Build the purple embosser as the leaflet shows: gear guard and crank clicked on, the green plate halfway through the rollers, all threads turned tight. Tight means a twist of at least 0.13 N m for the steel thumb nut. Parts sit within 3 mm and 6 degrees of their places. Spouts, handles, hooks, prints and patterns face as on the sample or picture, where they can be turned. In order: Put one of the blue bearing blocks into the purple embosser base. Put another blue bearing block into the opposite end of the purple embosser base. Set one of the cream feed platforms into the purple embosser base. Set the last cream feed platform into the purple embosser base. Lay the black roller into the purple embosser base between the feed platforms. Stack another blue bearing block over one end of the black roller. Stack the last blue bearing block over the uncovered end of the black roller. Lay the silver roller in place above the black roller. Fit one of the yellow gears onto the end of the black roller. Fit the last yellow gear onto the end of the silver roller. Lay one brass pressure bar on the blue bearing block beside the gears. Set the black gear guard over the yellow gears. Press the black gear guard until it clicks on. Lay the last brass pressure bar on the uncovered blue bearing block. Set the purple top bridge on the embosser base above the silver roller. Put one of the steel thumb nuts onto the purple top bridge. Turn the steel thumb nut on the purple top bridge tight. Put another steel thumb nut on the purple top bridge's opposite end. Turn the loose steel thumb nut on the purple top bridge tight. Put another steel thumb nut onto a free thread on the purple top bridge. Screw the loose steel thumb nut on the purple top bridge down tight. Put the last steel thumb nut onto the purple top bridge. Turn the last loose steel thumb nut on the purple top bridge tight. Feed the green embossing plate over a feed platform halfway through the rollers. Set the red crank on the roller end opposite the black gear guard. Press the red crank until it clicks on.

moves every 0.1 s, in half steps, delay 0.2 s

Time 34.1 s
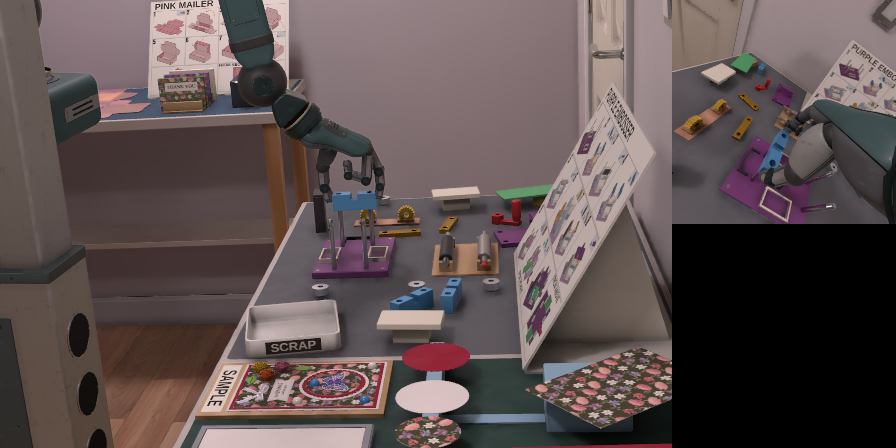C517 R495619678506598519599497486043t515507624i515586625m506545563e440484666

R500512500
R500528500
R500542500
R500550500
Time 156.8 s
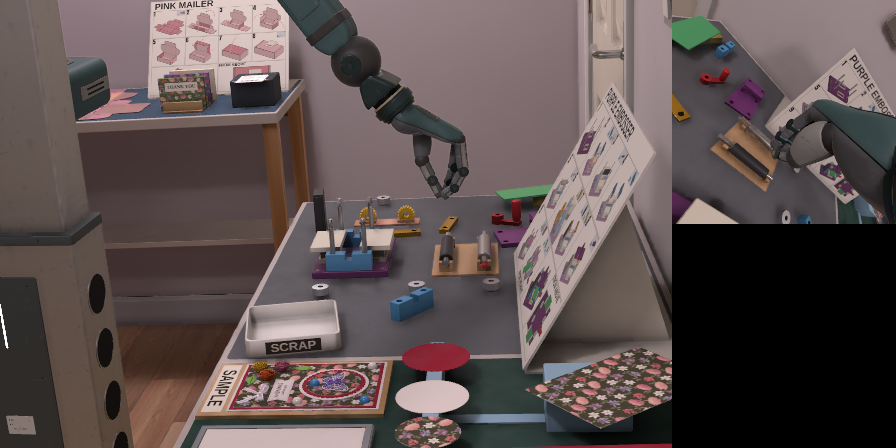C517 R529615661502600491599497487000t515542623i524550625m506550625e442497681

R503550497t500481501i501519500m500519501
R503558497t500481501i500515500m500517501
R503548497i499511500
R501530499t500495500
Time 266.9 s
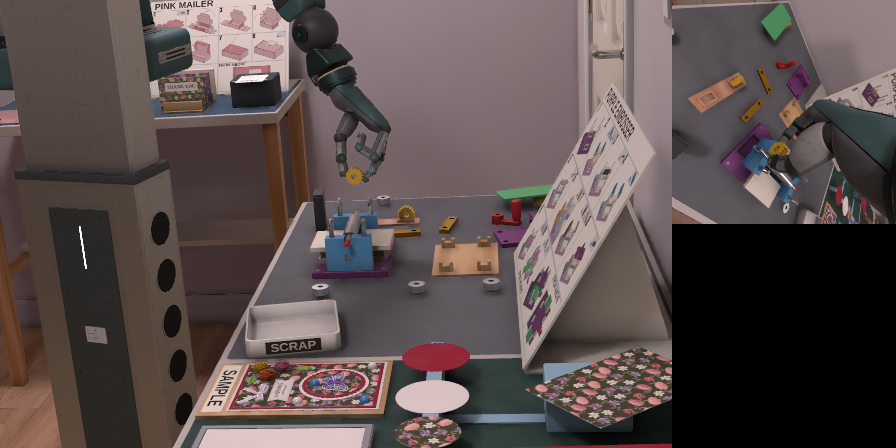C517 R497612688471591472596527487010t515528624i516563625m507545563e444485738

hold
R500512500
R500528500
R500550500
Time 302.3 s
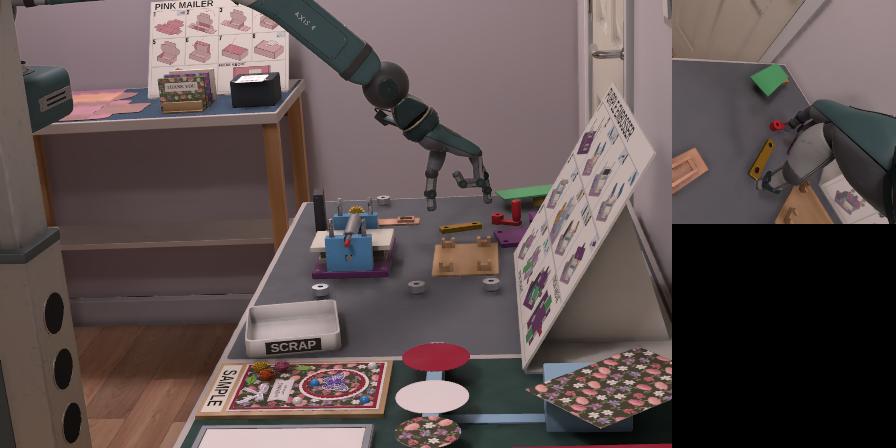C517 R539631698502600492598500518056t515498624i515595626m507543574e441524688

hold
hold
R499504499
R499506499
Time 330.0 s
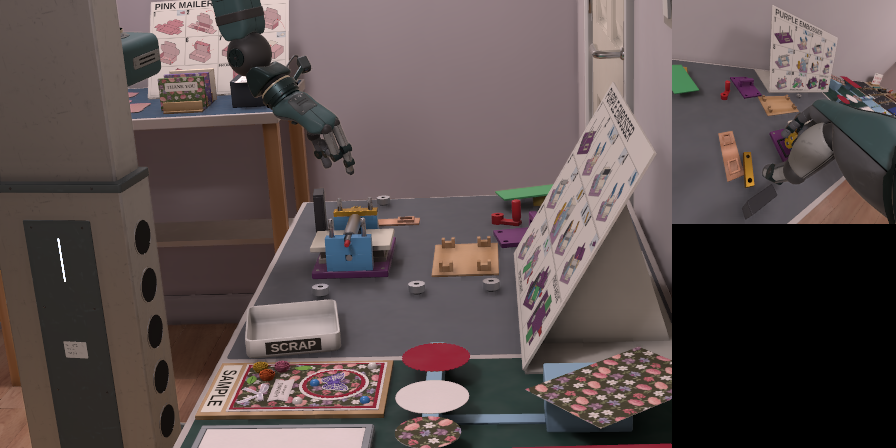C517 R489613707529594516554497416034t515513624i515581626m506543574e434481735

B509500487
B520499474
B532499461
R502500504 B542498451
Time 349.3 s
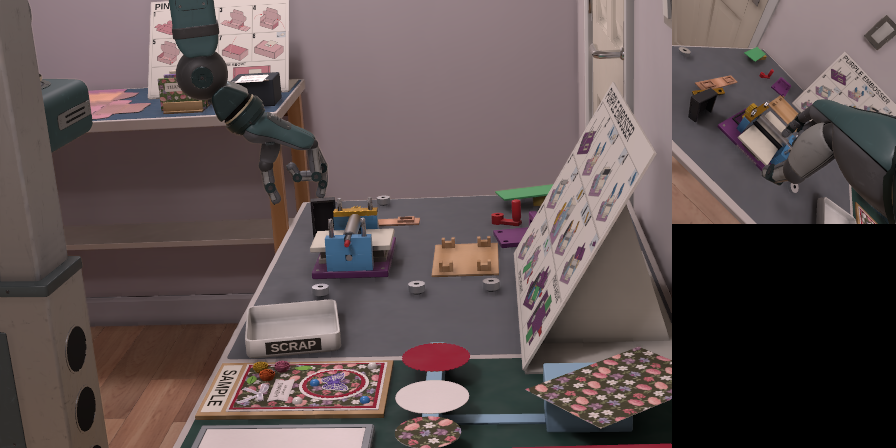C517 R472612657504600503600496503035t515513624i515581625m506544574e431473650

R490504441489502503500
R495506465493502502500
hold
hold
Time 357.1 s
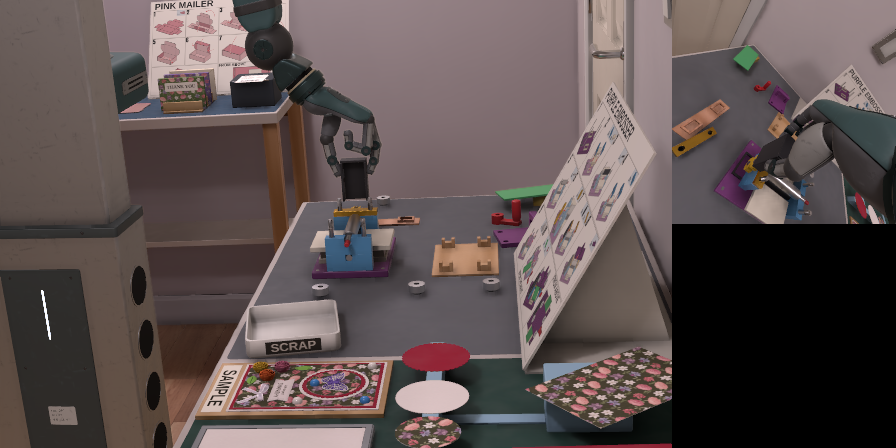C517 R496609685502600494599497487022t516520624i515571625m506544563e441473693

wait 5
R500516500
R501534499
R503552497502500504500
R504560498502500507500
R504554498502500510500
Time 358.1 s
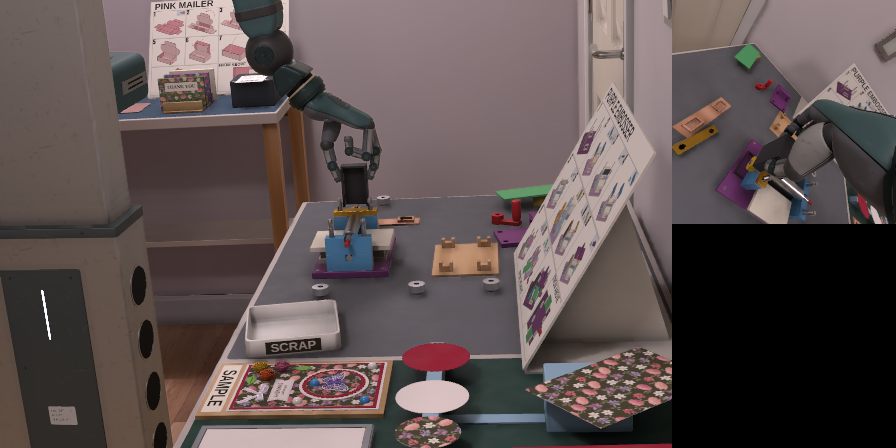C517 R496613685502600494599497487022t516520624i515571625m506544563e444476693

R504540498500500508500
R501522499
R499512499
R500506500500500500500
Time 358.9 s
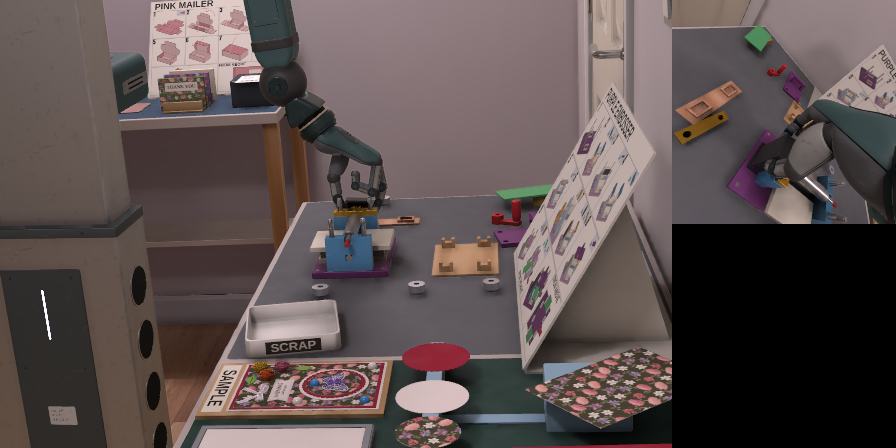C517 R496626684496600495599504487022t516520624i515571625m506544563e452486691

R497502500498500493500
R497502500498500493500
R497504500498500493500
hold
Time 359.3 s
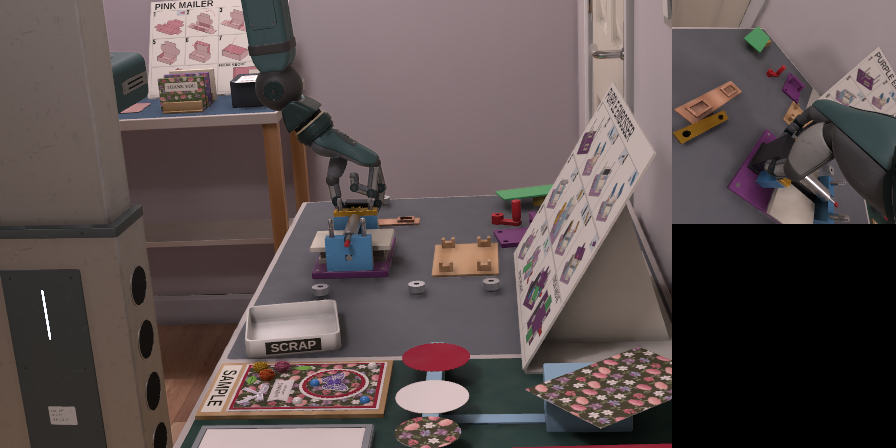C517 R496627684500600494599499487022t516520624i515571625m506544563e453488690

hold
R500502500
hold
Rt500512498i501489498m500501500
Rt500504499i500496499
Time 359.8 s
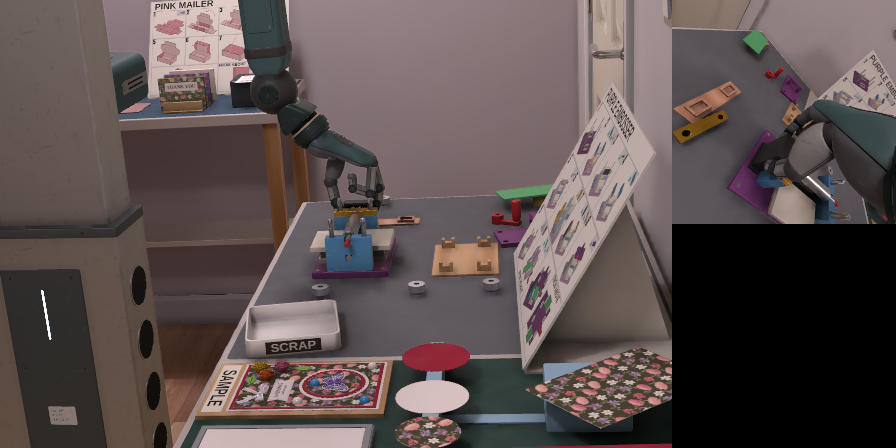C517 R496627684502600493599497487022t516520624i515571625m506544563e453488690

Rt500499500i500501500m500499500
Rt500497500i500503500m500499500
Rt500495500i500505500
hold
Rt500498500i500504500m500500502
Rm500500506
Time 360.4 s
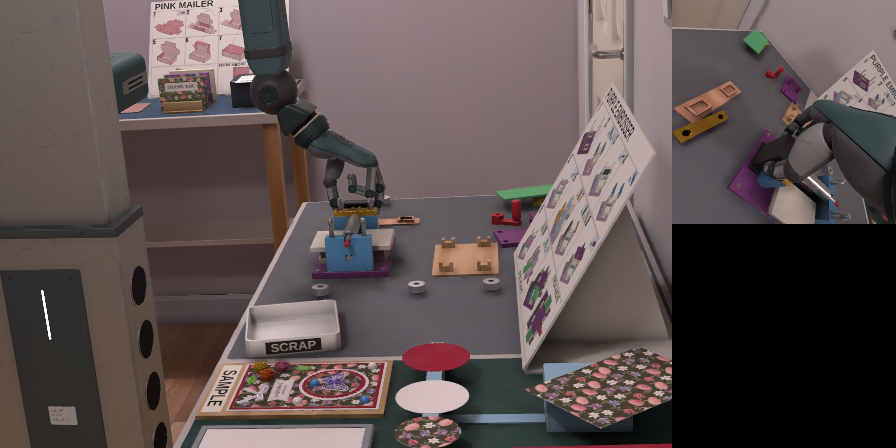C517 R496627684502600493599497487027t515517624i515574625m506544563e454488690

R500498500m500501507
R500486500m500500506
R499474501m500500506
R499464501
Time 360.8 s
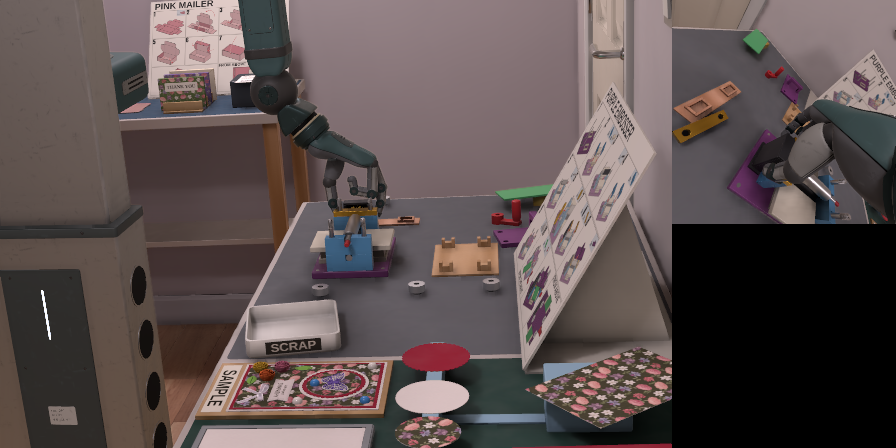C517 R496627684502600493599497487031t515515624i515578625m506544568e454488690

R494462500501502501500
R482472502504506501500
R470486505507510501500
R468494505509510503500
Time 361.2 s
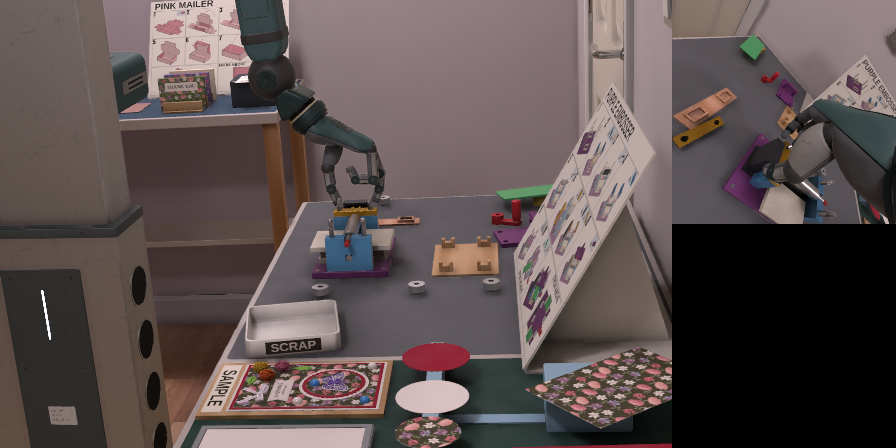C517 R495620684502600494599497486031t515515624i515578625m506544574e448481691

R469500504507510504500
R482508502
R493514502
R500514500
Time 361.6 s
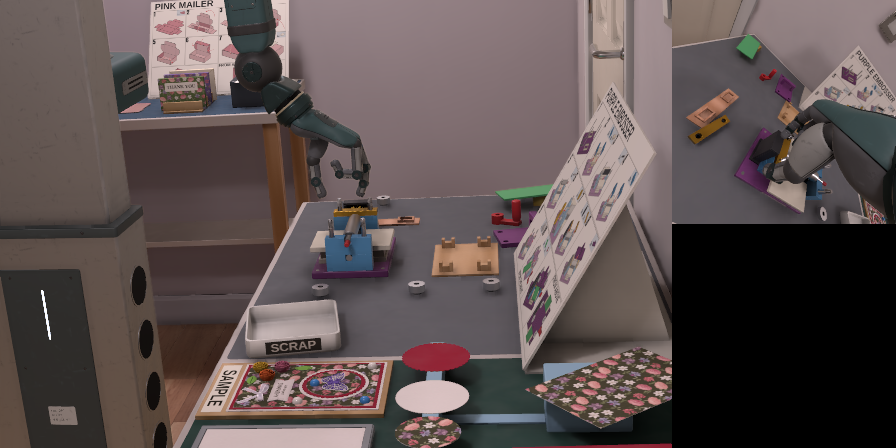C517 R489619686500600499598500479031t515515624i515578625m506544574e447479691

R500512500
R497512500
hold
Ri500502501
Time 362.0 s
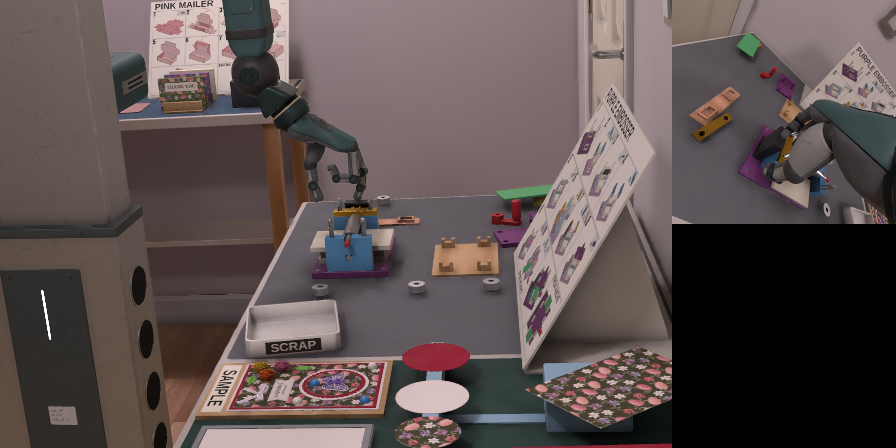C517 R488620686501600499598499479031t515515624i515578625m506544574e448480691

hold
R499508499
R499496499i500503500
R500480500t500495500i500509500
R501462501501502501500t500484500i500518499
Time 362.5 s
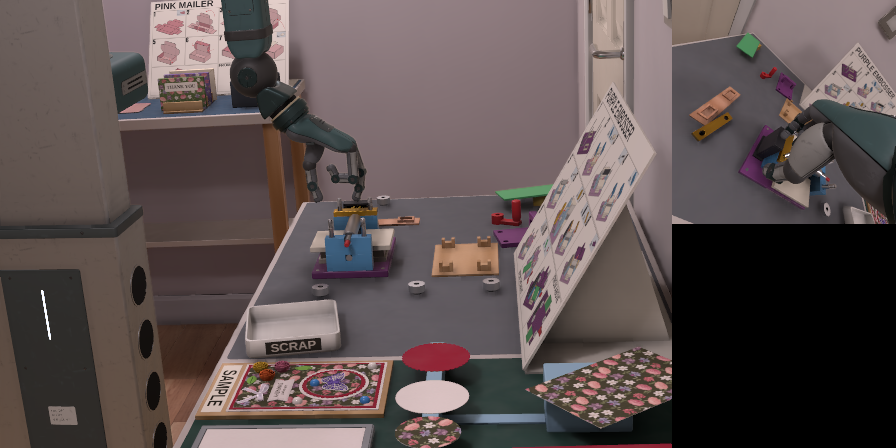C517 R488620686501600499598499479031t515515624i515578625m506544574e448481691

R500454506503502500500i500515500
R505468518506502500500i500509500
R512488536511506497500
R523498560518510492500
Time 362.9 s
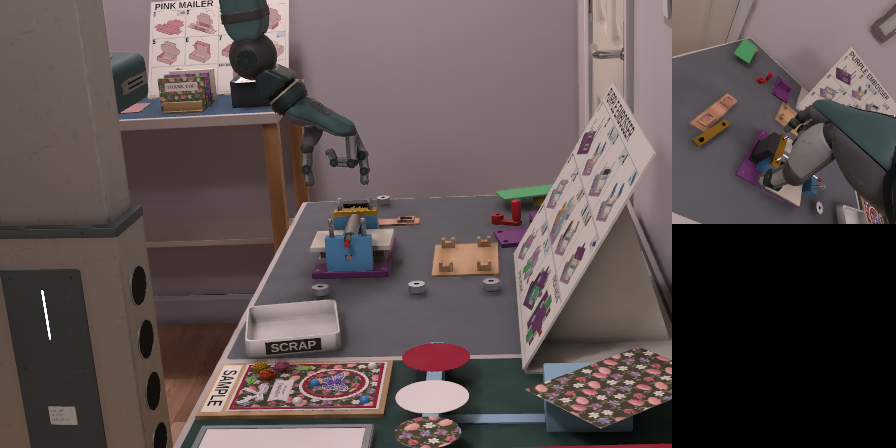C517 R488613687501600501597500478053t515501624i515595625m506544574e443475692

R526500577522512491500
R523506577524510492500
R520514566520510494500
R515532548515506495500
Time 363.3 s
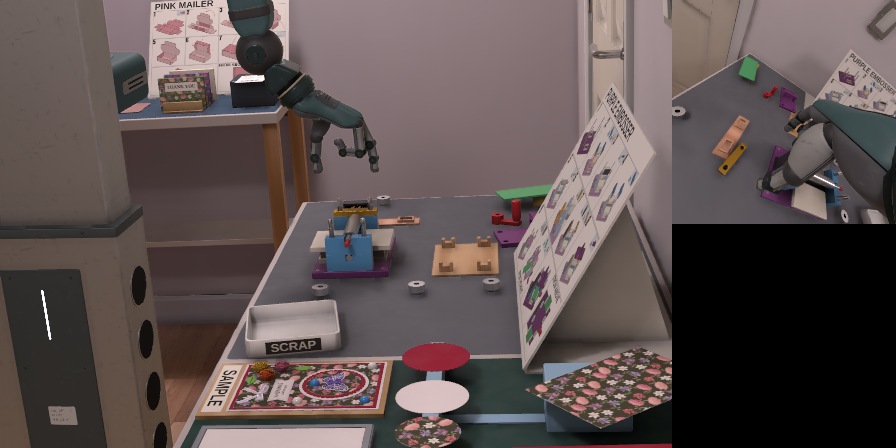C517 R493612702507598516595499470056t515499624i515595625m506544574e445475700

R509552528508504497500
R502570513
R502576504
R500562500500500500500
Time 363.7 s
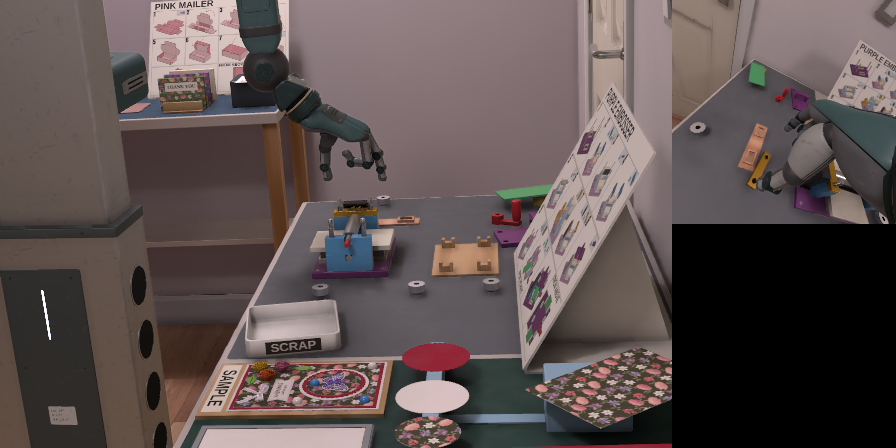C517 R496623709510597523594499466056t515499624i515595625m506544574e453485704

R500540500
R497518500
R497506500
hold
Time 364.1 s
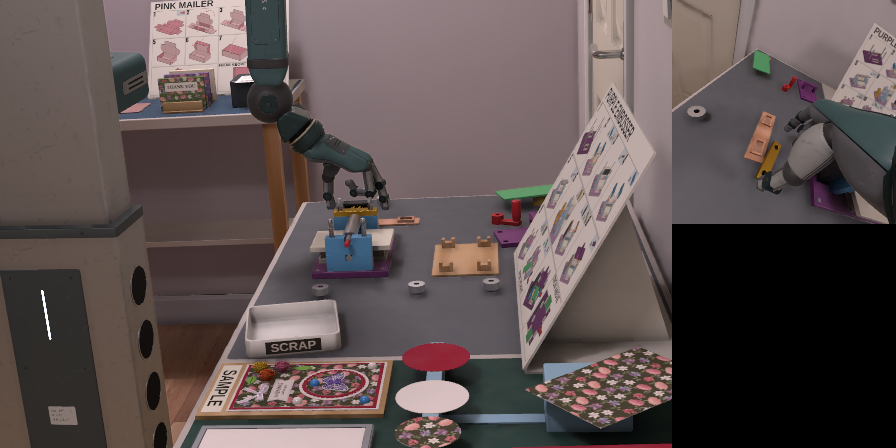C517 R496632709509597523594499466056t515499624i515595625m506544574e459495704

hold
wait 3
R501508499t500501500i500499500
R501518499
R500526500
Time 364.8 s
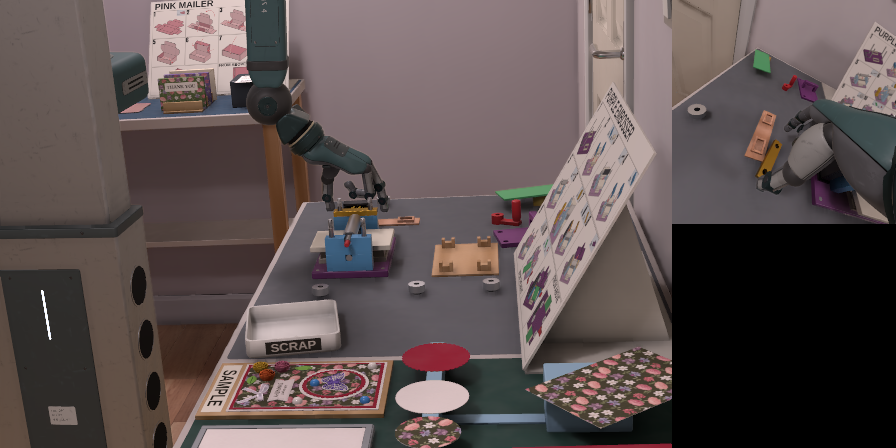C517 R496633709510597523594499466056t515499624i515595625m506544574e459495703

R500528500
R499524499
R499518499
R499510499
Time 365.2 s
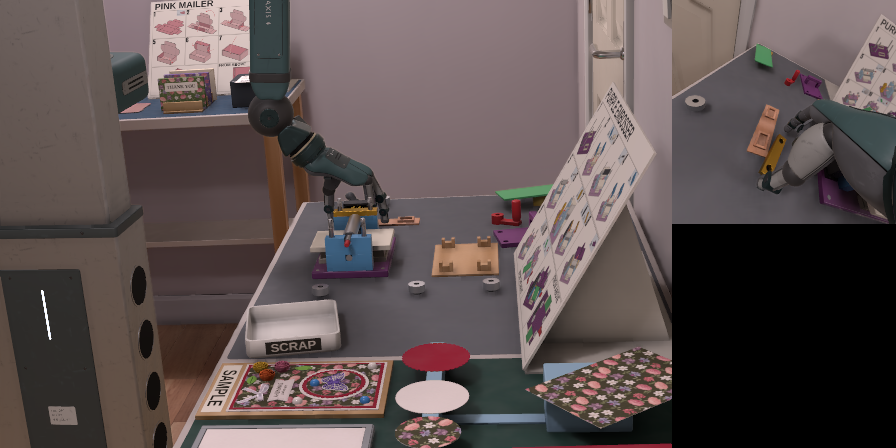C517 R496638709509597523594499466054t515499624i515594625m506544574e461500703

R500504500
hold
hold
Rt500507500i500495500
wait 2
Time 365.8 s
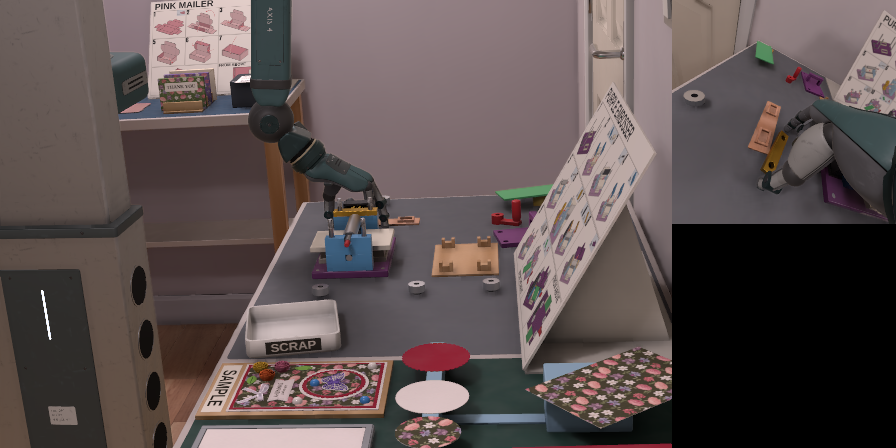C517 R496640709509597523594499466054t515499624i515594625m506544574e462502703

Rt500506500i500495500
Rt500506500i500495500
Rt500506500i501500500
Ri500497500
Rt500509500i500493500m500500497
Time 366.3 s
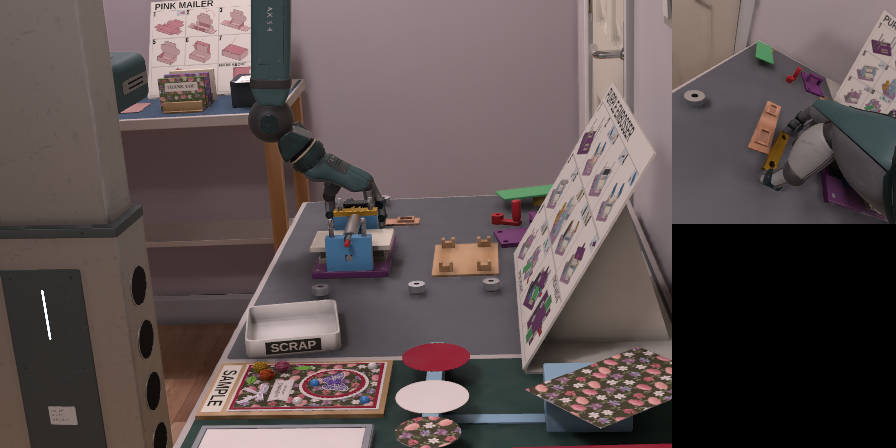C517 R496640709509597523594499466045t515505624i515588625m506544574e462502703

Ri500491500
Rt500510500i500491500m500500497
Ri501491500m500500497
Rm500500497
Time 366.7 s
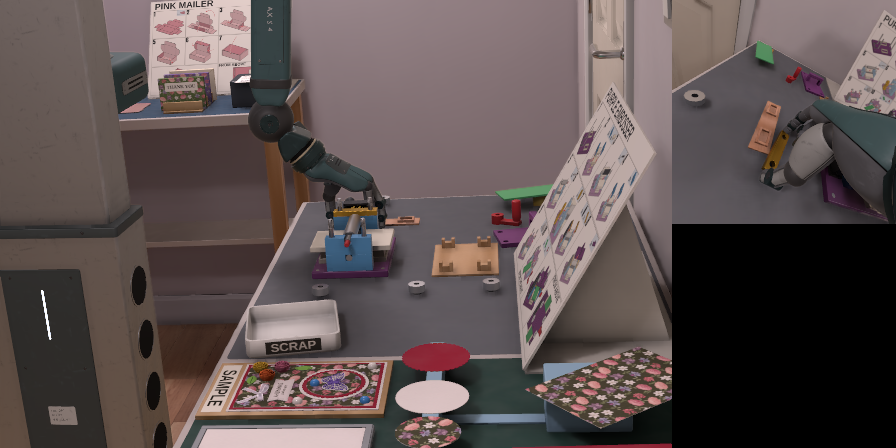C517 R496640709509597523594499466044t515506624i515588625m506544572e462502703

Rm500500497
hold
R501498499m500500497
R501496499
R500492500
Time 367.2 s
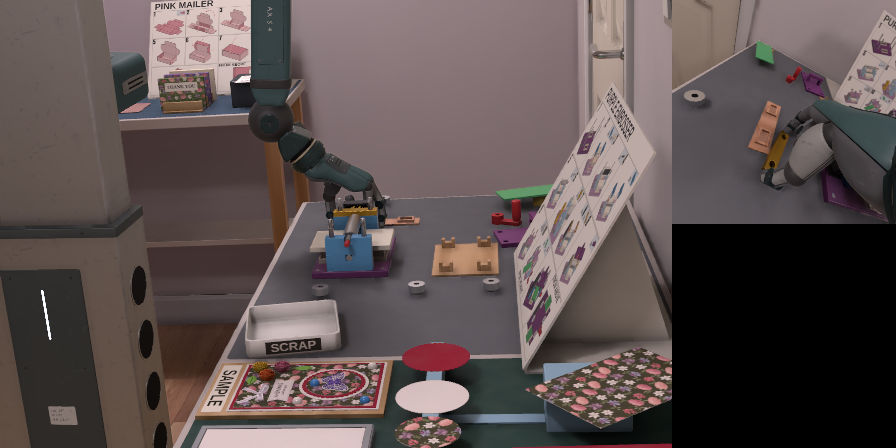C517 R496640709509597523594499466044t515507624i515587625m506544568e462502703

R500488500t501510500m500500497
R500486500
R500486500
R500490500m500501499
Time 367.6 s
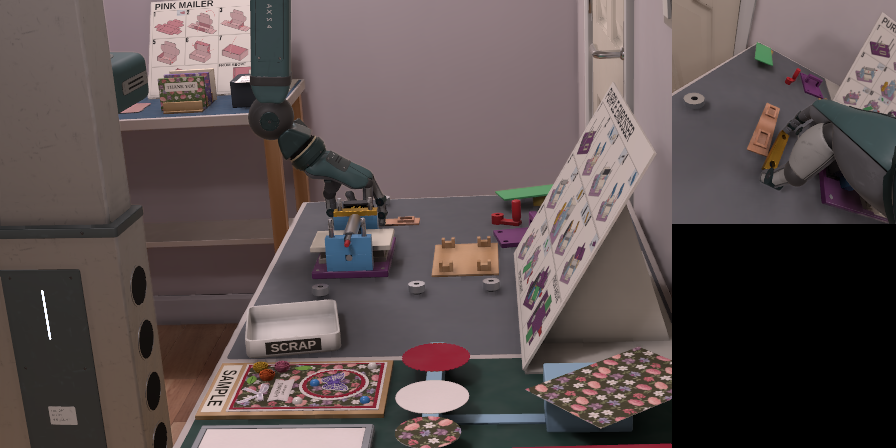C517 R496638709510597523594499466043t515507624i515587625m506544564e461500703

hold
hold
hold
hold
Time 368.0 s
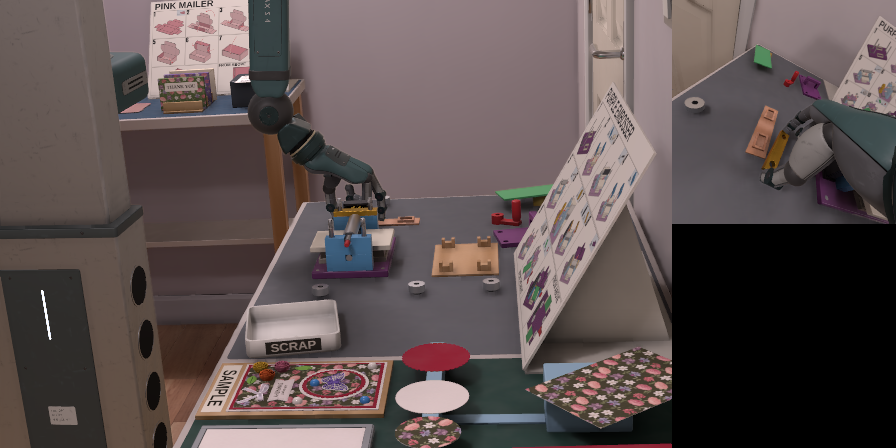C517 R496636709510597523594499466044t515507624i515587625m506545563e461499703

R499484499
R501466496497498500500
R504452484492492503500
R508444471485488505500
R512432459479482505500
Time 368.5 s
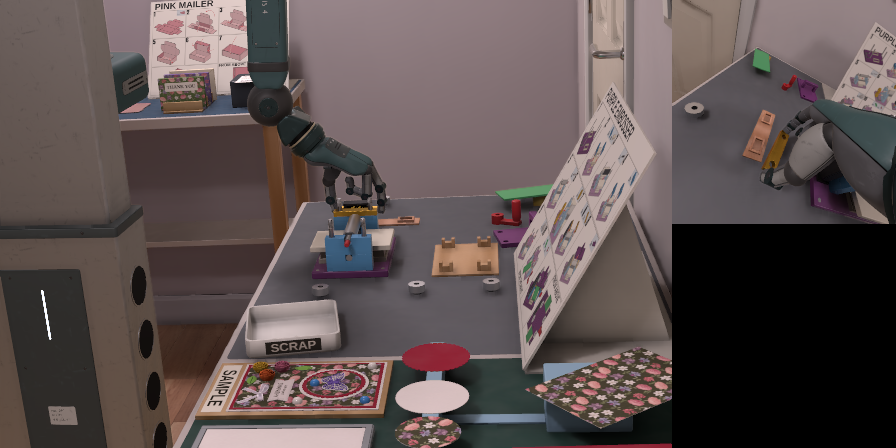C517 R496632708509597522595498468044t515507624i515587625m506545563e459495703

R514426453475480506500
R513432457478480506500
R510448466483484506500
R506474476489490503500
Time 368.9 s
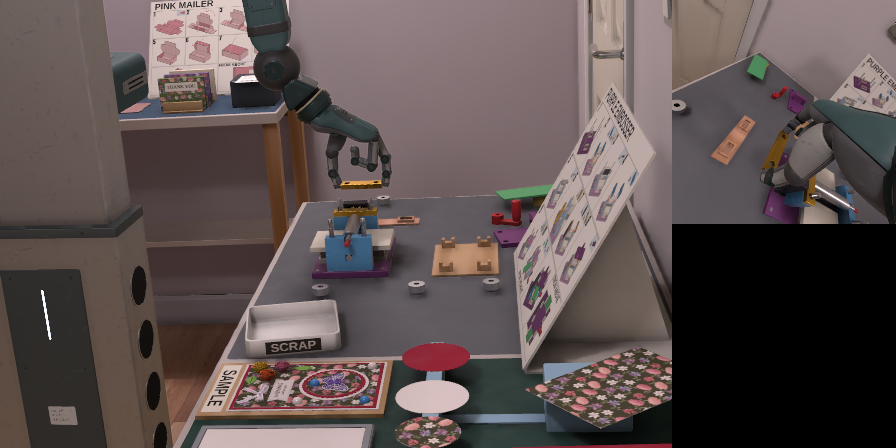C517 R499616698503600505598498483044t515507624i515587625m506545563e447478699

R504496487
hold
hold
hold
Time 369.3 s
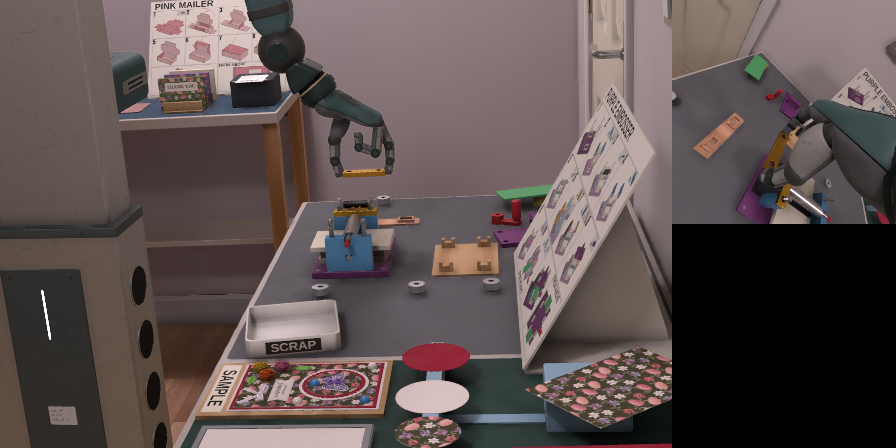C517 R500613694501600500599499487044t515507624i515587625m506545563e445476698

B499500500
B492500500
B479500500
B464500500
B451500500
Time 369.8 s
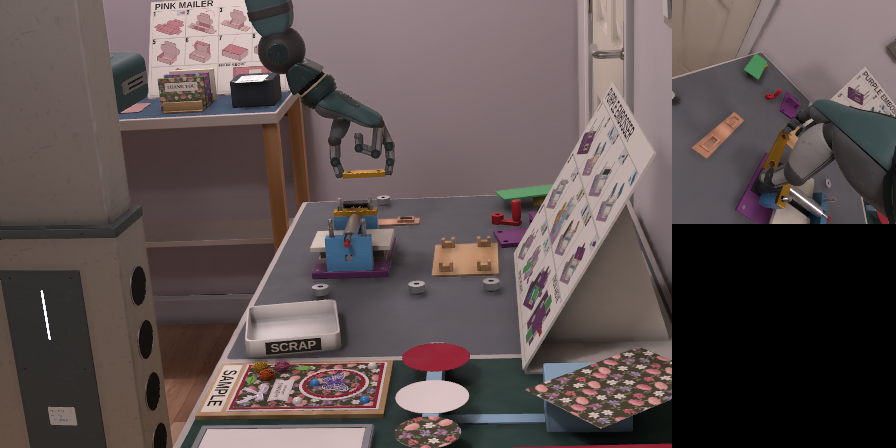C517 R499613694501600500599499487044t515507624i515587625m506545563e445476696

B444500500
B442500500
B445500499
B452500499
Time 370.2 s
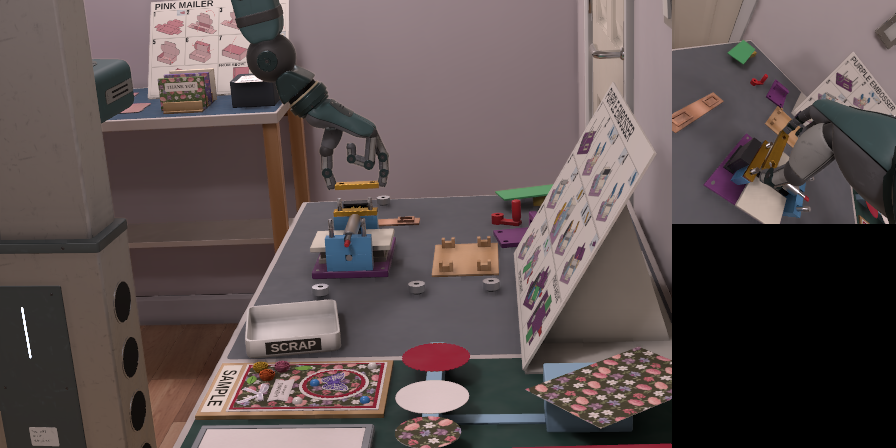C517 R495613671501600500599499487044t515507624i515587625m506545563e440476671

B463500500
B477500500
hold
hold
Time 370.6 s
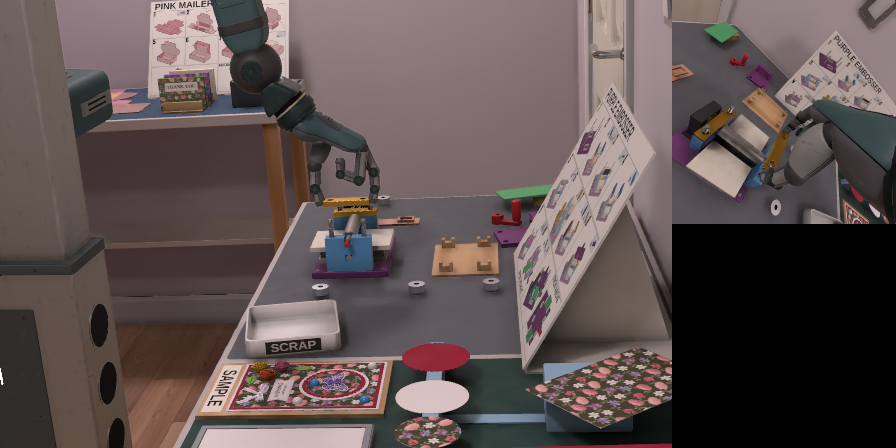C517 R491613652501600500599499487044t515507624i515587625m506545563e436476655

hold
hold
hold
Rt502510500i500491500
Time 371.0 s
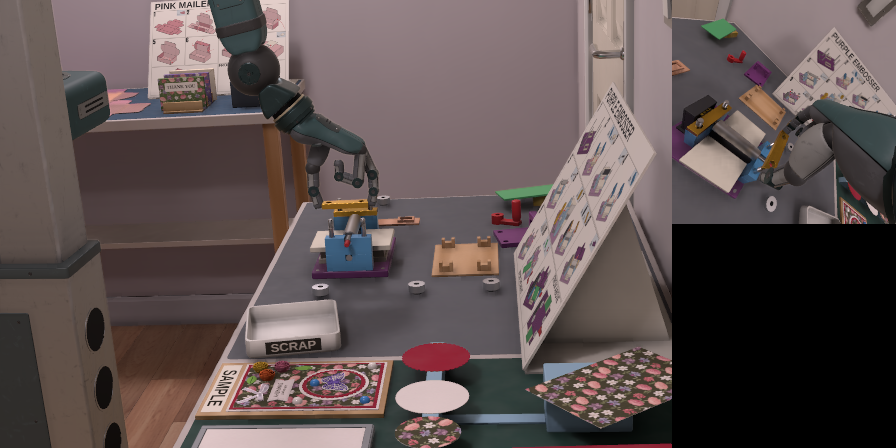C517 R491613652501600500599499487044t515507624i515587625m506545563e436476655

hold
hold
hold
R500506500
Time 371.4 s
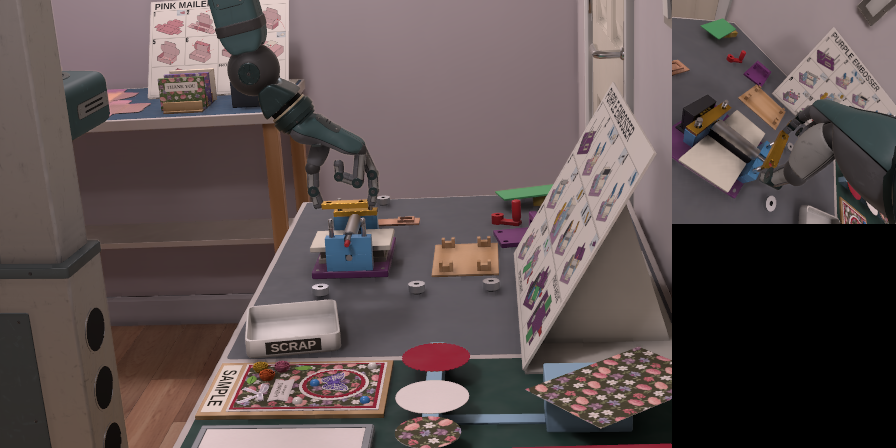C517 R491613652501600500599499487044t517507624i515587625m506545563e436476655

R500512500
R500512500
R500510500
Rt499510500
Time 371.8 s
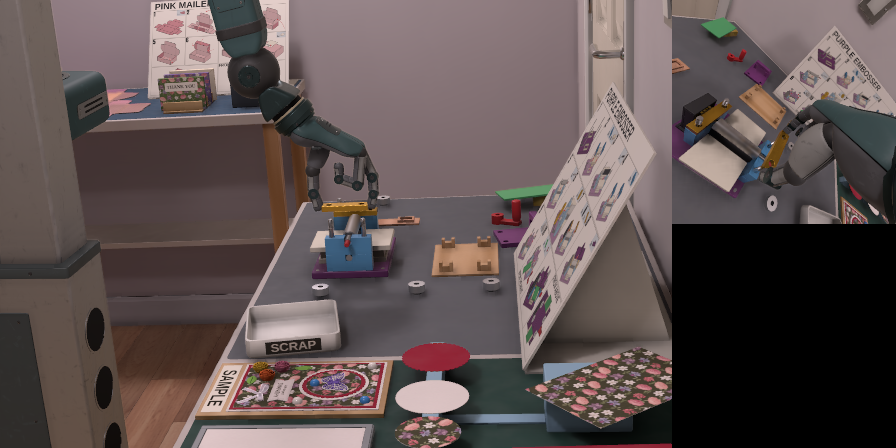C517 R491615652501600500599499487044t517507624i515587625m506545563e438478655

R500502500
hold
R500500500
hold
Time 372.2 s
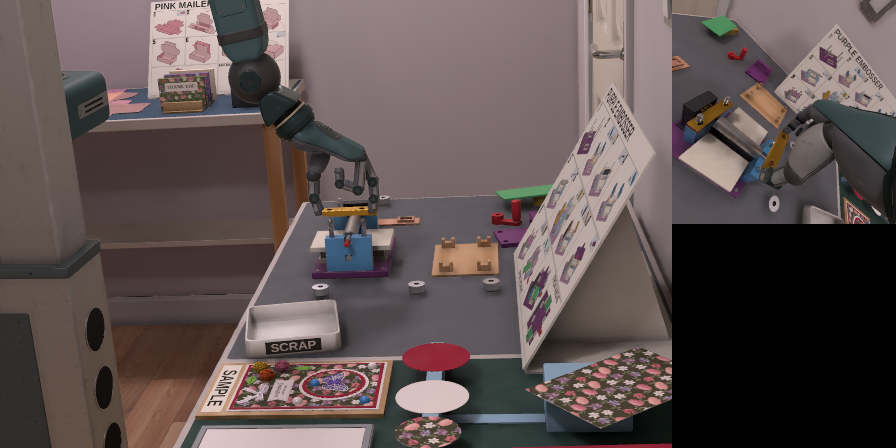C517 R491616652501600500599499487044t516507624i515587625m506545563e438478655

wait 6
R500502500
R499506499499498501500
R499508499
R500510500
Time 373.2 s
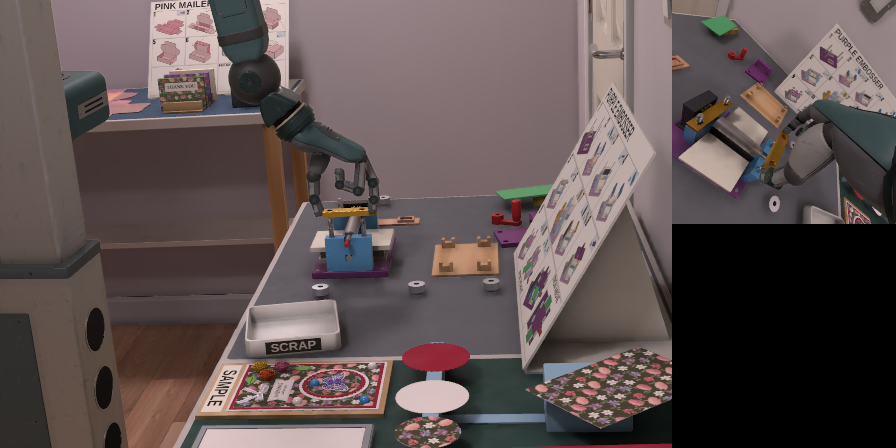C517 R491616652501600500599499487044t516507624i515587625m506545563e439479655

R500510500
R500508500
R500504500
hold
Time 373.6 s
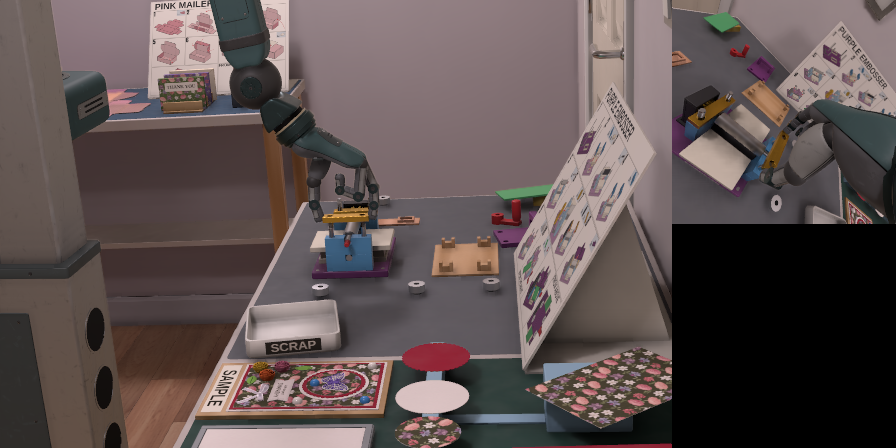C517 R491619652500600500599500488044t516507624i515587625m506545563e440481654

R500500500
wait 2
R500506500
R500514500
R500516500
R500512500
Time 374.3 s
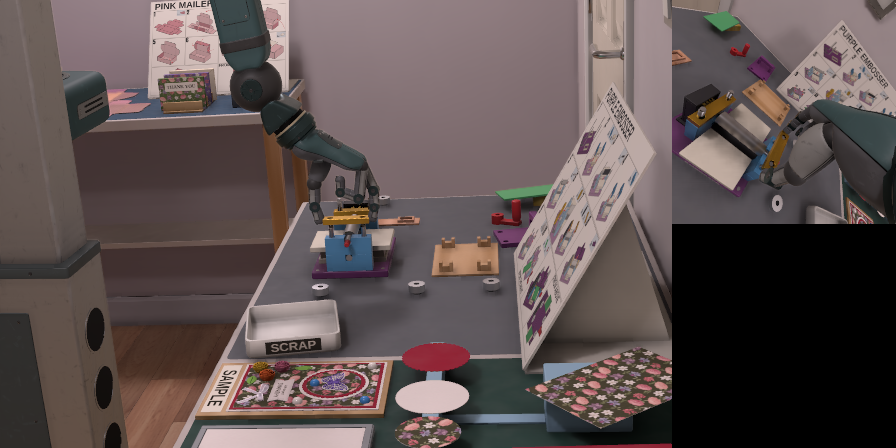C517 R491619652500600500599500488044t516507624i515587625m506545563e441481654

R500506500
hold
hold
R499502499
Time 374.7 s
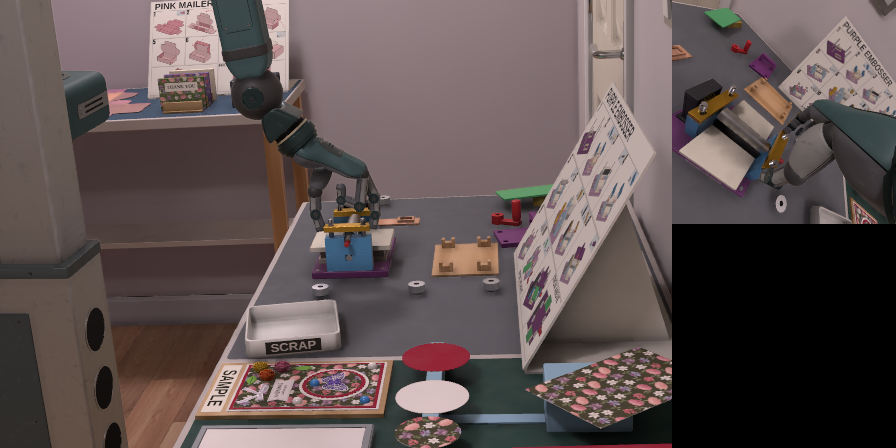C517 R491622652500600500599500488044t516507624i515587625m506545563e443484654

R499504499
R499506499
R500508500
R500508500
R500508500
